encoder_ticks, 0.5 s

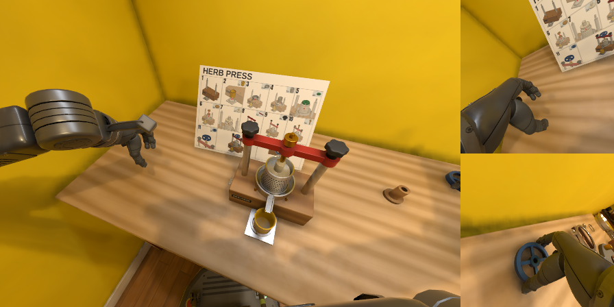R joints 115 89 -127 56 68 -53 59, 321 -835 15, 0 0 -100, 19 -98 0, 93, tips 15 -8 124, 24 102 126, 7 99 125, -10 40 66, -21 39 60. L joints 103 60 -87 133 65 -84 73, 419 201 144, 0 1 -100, -100 0 0, 52, tips 15 -13 125, 24 -80 126, 7 -80 125, -10 -40 66, -22 -40 60. Torso joints 262. Base. Head -5 45. Camera 104 -9 488, 65 -6 -76, -8 -100 0
3354,3061,602,2683,2816,1442,2719,93,15,-8,124,24,102,126,7,99,125,-10,40,66,-21,39,60,3219,2736,1056,3557,2788,1096,2880,52,15,-13,125,24,-80,126,7,-80,125,-10,-40,66,-22,-40,60,262,0,0,2048,1995,2564

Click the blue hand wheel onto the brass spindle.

3355,3061,604,2684,2815,1439,2719,69,17,40,124,23,76,127,6,77,124,-10,40,61,-20,40,54,3219,2735,1056,3557,2788,1095,2880,52,15,-13,125,24,-80,126,7,-80,125,-10,-40,66,-22,-40,59,262,0,0,2048,1993,2564
